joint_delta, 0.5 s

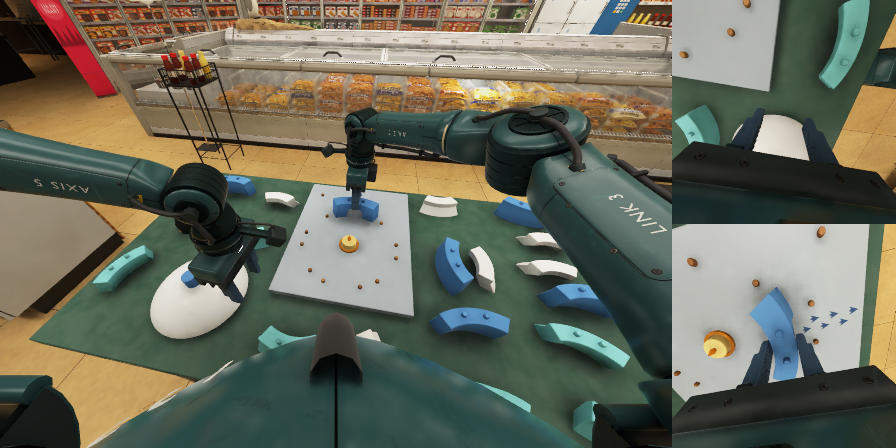R joints 95 4 -114 48 -70 76 -39, 596 -57 76, 1 0 -100, 98 -18 1, 34. L joints 118 46 -125 131 -84 67 -25, 329 172 98, -1 0 -100, -97 24 1, 54. Torso joints 372. Base. Head 0 46. Camera 110 0 481, 70 0 -72, 0 -100 0

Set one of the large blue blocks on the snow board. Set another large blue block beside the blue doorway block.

R503501501501501503500514 L497489505498502498508500
